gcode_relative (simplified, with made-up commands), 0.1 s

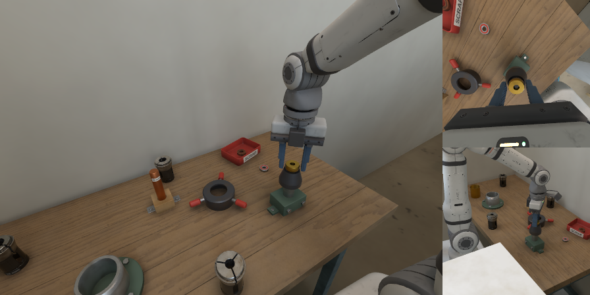R 389 -28 144, -1 0 -100, -66 -75 0, 41. Base. Camera 67 271 468, 79 -28 -54, -38 -92 -7

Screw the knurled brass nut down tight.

G91 G1 X0.0 Y0.0 Z0.0 A0.0 B0.0 C5.9 S0.9
